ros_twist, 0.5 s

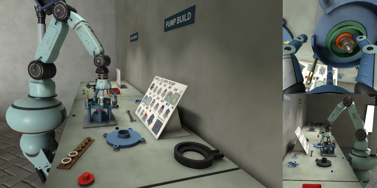R 349 -204 971, 1 0 -100, 26 97 0, 127, tips 0 -72 146, 62 35 147, -62 36 147. Base. Camera 283 -1247 1258, 27 94 -22, 96 -27 1

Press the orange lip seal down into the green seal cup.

twist: {linear: {x: -0.001, y: -0.005, z: 0.007}, angular: {x: 0.00, y: 0.00, z: 0.00}}
gripper: {position: 0.127}
thumb: {thumb_x: 0.000, thumb_y: 0.000, thumb_z: 0.000}
index: {index_x: 0.000, index_y: 0.000, index_z: 0.000}
middle: {middle_x: 0.000, middle_y: 0.000, middle_z: 0.000}
cmd_vel: {linear: {x: 0.000, y: 0.000}, angular: {z: 0.000}}
